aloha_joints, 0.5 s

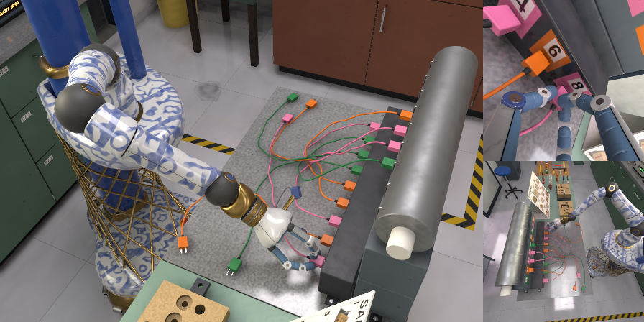R joints 33 65 50 96 7 -18 4, 744 103 853, 78 36 -51, 59 -71 39, 9, tips 0 -18 146, 0 0 138, -16 11 146. Torso joints 493. Base. Camera 1103 -331 1754, -55 40 -73, 64 77 -6
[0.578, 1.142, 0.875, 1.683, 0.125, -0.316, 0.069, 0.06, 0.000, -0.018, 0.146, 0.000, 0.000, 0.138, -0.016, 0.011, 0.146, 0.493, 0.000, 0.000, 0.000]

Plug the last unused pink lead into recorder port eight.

[0.546, 1.153, 0.861, 1.635, 0.137, -0.297, 0.068, 0.00, 0.000, -0.001, 0.138, -0.004, -0.002, 0.135, 0.001, -0.007, 0.135, 0.493, 0.000, 0.000, 0.000]
